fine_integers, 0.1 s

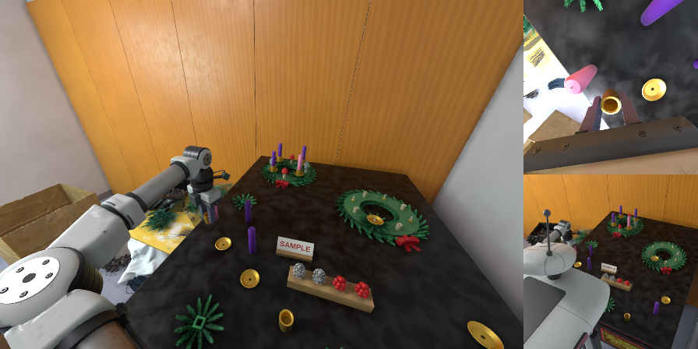R 653 367 61, 1 0 -100, -28 -96 0, 30. Base. Head 19 28. Camera 256 30 487, 83 29 -47, 33 -94 0
65260,36673,6127,-31070,4454,-79,3048,0,0,0,3359,4897

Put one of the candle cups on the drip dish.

66140,32636,9228,-31320,2003,-76,2579,-6,3,-1,3359,4897
